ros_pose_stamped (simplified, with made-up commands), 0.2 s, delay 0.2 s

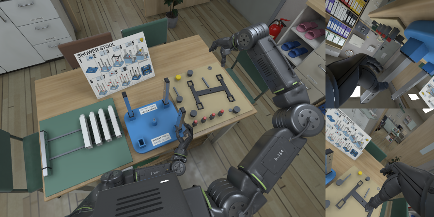R 596 -401 1149, 0 0 -100, 99 16 0, 81, tips 13 -10 103, 18 89 104, 3 90 105, -11 90 102, -24 88 86. L 411 -213 885, 98 13 18, -13 99 0, 33, tips 13 -17 104, 20 -62 105, 5 -62 105, -8 -34 50, -18 -34 46. Base. Camera 130 -31 1683, 45 -13 -88, -24 -97 2
right_pose: {position: {x: 0.5955, y: -0.4007, z: 1.1487}, orientation: {x: -0.650, y: -0.760, z: 0.000, w: 0.000}}
right_gripper: {position: 0.0806}
right_thumb: {thumb_x: 0.0127, thumb_y: -0.0104, thumb_z: 0.1033}
right_index: {index_x: 0.0177, index_y: 0.0891, index_z: 0.1042}
right_middle: {middle_x: 0.0033, middle_y: 0.0897, middle_z: 0.1053}
right_ring: {ring_x: -0.0105, ring_y: 0.0900, ring_z: 0.1021}
right_little: {little_x: -0.0237, little_y: 0.0879, little_z: 0.0857}
left_pose: {position: {x: 0.4112, y: -0.2131, z: 0.8851}, orientation: {x: -0.042, y: 0.639, z: 0.051, w: 0.766}}
left_gripper: {position: 0.0326}
left_thumb: {thumb_x: 0.0127, thumb_y: -0.0170, thumb_z: 0.1042}
left_index: {index_x: 0.0198, index_y: -0.0621, index_z: 0.1050}
left_middle: {middle_x: 0.0047, middle_y: -0.0623, middle_z: 0.1050}
left_ring: {ring_x: -0.0081, ring_y: -0.0344, ring_z: 0.0502}
left_little: {little_x: -0.0184, little_y: -0.0335, little_z: 0.0460}
base: {forward: 0.0000, left: 0.0000, turn_left: 0.000}

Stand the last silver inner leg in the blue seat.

right_pose: {position: {x: 0.5951, y: -0.4002, z: 1.1491}, orientation: {x: -0.650, y: -0.760, z: 0.000, w: 0.000}}
right_thumb: {thumb_x: 0.0125, thumb_y: -0.0103, thumb_z: 0.1033}
right_index: {index_x: 0.0178, index_y: 0.0890, index_z: 0.1043}
right_middle: {middle_x: 0.0033, middle_y: 0.0896, middle_z: 0.1053}
right_ring: {ring_x: -0.0106, ring_y: 0.0899, ring_z: 0.1022}
right_little: {little_x: -0.0237, little_y: 0.0878, little_z: 0.0858}
left_pose: {position: {x: 0.4003, y: -0.1292, z: 0.9011}, orientation: {x: -0.042, y: 0.732, z: 0.047, w: 0.679}}
left_gripper: {position: 0.0312}
left_thumb: {thumb_x: 0.0128, thumb_y: -0.0165, thumb_z: 0.1042}
left_index: {index_x: 0.0204, index_y: -0.0612, index_z: 0.1050}
left_middle: {middle_x: 0.0057, middle_y: -0.0612, middle_z: 0.1050}
left_ring: {ring_x: -0.0081, ring_y: -0.0341, ring_z: 0.0550}
left_little: {little_x: -0.0174, little_y: -0.0329, little_z: 0.0492}
base: {forward: 0.0001, left: -0.0001, turn_left: 0.000}
